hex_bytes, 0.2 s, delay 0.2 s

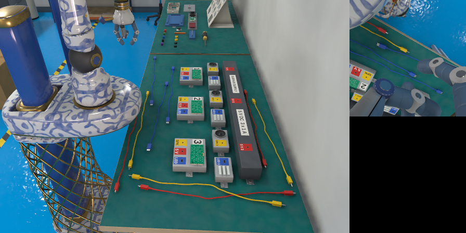R -221 499 1193, 0 100 0, 6 0 100, 34, tips 0 29 102, 20 12 146, -20 12 146. Base. Camera 780, -1 61 80, 100 2 0

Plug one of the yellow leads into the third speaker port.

800800800800800800C2D800800800800800800800800800983A1B801
